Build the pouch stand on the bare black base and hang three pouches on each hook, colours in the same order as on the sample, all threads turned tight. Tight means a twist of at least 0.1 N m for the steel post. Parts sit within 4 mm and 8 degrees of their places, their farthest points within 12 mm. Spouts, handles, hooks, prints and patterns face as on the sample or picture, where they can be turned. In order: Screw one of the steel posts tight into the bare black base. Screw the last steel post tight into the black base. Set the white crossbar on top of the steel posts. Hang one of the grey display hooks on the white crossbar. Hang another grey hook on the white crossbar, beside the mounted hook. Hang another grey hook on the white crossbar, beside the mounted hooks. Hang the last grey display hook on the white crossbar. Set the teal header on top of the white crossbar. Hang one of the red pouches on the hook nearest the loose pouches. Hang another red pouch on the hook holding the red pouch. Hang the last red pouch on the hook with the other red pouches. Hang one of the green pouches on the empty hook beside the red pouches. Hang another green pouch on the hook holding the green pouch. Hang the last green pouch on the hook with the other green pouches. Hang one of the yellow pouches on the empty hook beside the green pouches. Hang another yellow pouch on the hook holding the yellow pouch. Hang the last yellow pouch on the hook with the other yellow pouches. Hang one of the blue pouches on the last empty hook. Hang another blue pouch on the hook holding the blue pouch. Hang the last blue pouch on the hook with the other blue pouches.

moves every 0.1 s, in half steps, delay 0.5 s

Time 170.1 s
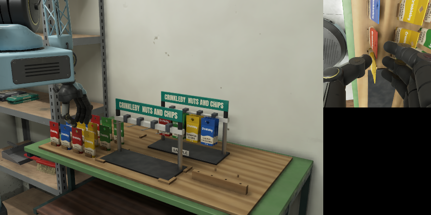C515 R410612603511598515556481581018t500478676i530520678m500520678r470520678e398430575

R504526505494496505500
R502530501
R502528501500500500500
R500516500
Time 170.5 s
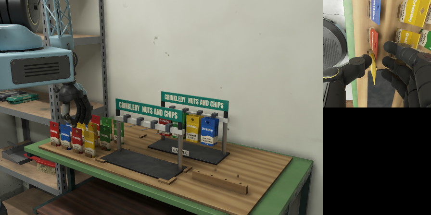C515 R410613603508599512554486583018t500478676i530520678m500520678r470520678e399431575

R498504499
hold
Rt500502500i500498500m500499500r500498500
Rt500505500i500495500m500496500r500495500
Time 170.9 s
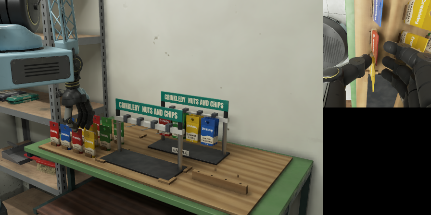C515 R410619604506599509553489584018t500478676i530520678m500520678r470520678e401437579

Ri500495500
Rt500505500i500495500m500496500r500495500
Rt500505500i500495500m500496500r500495500
Rt500505500i500495500m500496500r500495500
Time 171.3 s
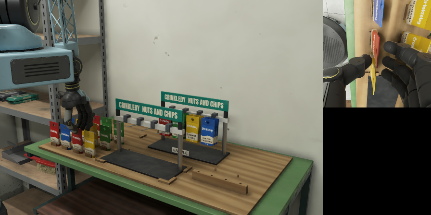C515 R410620604506599509554489584018t500478676i530520678m500520678r470520678e401437579

Rt500505500i500494500m500496500r500495500
Rt500505500i500494500m500496500r500495500
Rt500504500m500496500r500495500
Rt500499500i500500499m500495500r500497500
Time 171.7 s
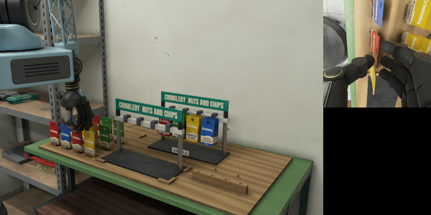C515 R410620604506599509554489584008t500484676i530514678m500515678r470514678e401437579

Rt500503499i500497499m500500499r500500499
Rt500506497i500496498m500499499r500499499
hold
hold
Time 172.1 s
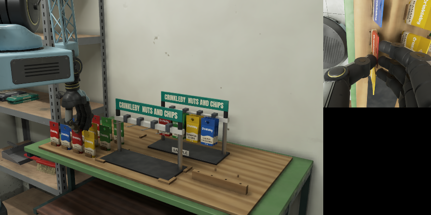C515 R410620604506599509554489584000t500488676i530509679m500511678r470508678e402437579

R500474497m500498499
R497450490
R485456462502502497500m500497499
R482476433505504496500
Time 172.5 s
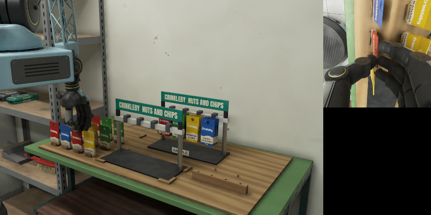C515 R410620604506599509554489584000t500489676i530509678m500511678r470507677e401437579

R508484420506504495500
R544482421506504495500
R570480432508504496500
R584480444508504496500
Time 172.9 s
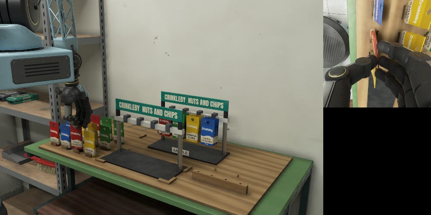C515 R408612598507599510554487583000t500490675i530507678m500511678r470506677e399430575

R591480455508504496500
R593480458506506495500
R595480457506506495500
R592480457506504495500
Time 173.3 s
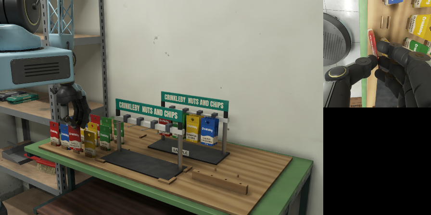C515 R416609584511598515556481581000t500490675i530506677m500512678r470506677e415426572

R578484462505504496500
R563486471505504496500
R536492484
Rt500503499i500499500m500495498
